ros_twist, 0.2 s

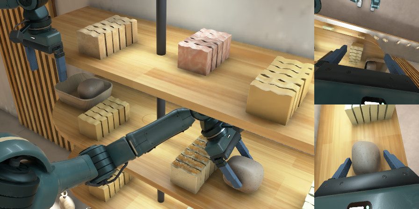R 559 -448 1014, 6 -64 -76, -100 -9 0, 95. L 406 96 1222, 0 0 -100, 0 100 0, 110. Camera -114 -639 1653, 69 48 -54, 57 -82 0

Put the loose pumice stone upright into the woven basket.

right_twist: {linear: {x: 0.000, y: -0.001, z: -0.004}, angular: {x: 0.00, y: 0.00, z: -0.02}}
right_gripper: {position: 0.055}
left_twist: {linear: {x: 0.000, y: 0.000, z: 0.000}, angular: {x: 0.00, y: 0.00, z: 0.00}}
left_gripper: {position: 0.110}
